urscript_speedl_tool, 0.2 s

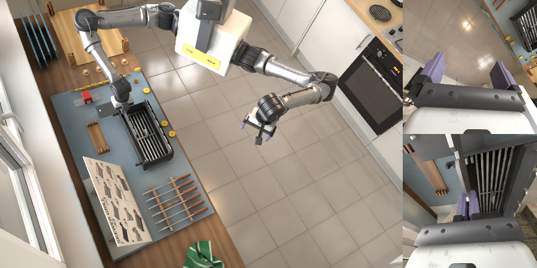R -169 1428 878, 2 100 -4, 88 0 47, 4. L 386 1063 608, 0 100 0, -89 0 46, 94. Base. Camera 2454, 14 87 47, 99 -16 0

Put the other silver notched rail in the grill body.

speedl(in_tool([0.000, 0.031, 0.002, 0.00, 0.00, 0.00]), a=5) # right
rq_move(255) # right
speedl(in_tool([0.000, 0.000, 0.000, 0.00, 0.00, 0.00]), a=5) # left
rq_move(0) # left
set_base([0.000, 0.000, 0.00])
